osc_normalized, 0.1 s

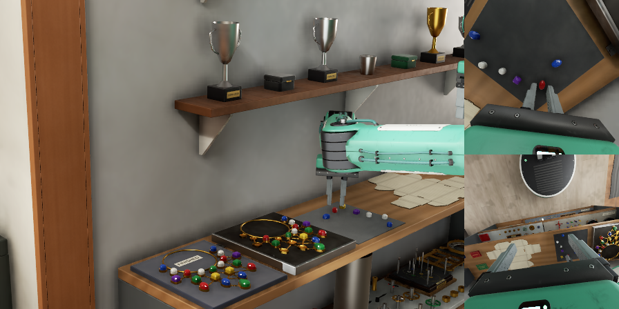R 402 -136 313, 0 0 -100, 0 100 0, 110. L 695 -9 33, -1 0 -100, 81 59 -1, 22. Camera -387 1483 671, 68 -68 -27, -71 -71 2

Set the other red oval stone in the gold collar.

[0.000, 0.000, 0.000, 0.000, 0.000, 0.000, -1.00, 0.004, 0.000, -0.029, 0.000, 0.000, 0.000, 0.60]
